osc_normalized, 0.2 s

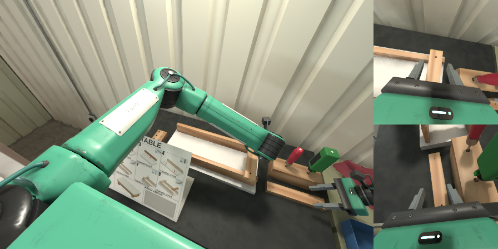R 530 -345 65, -3 68 -73, 100 4 0, 59. L 639 -95 140, 67 0 -74, -1 -100 -1, 60. Base. Head 23 44. Camera 131 30 667, 66 29 -69, 39 -92 0

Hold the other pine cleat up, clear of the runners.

[0.021, 0.001, -0.085, 0.005, -0.013, 0.000, 0.03, 0.000, 0.000, 0.000, 0.000, 0.000, 0.000, -0.09, 0.000, 0.000, 0.000, 0.000, 0.000]
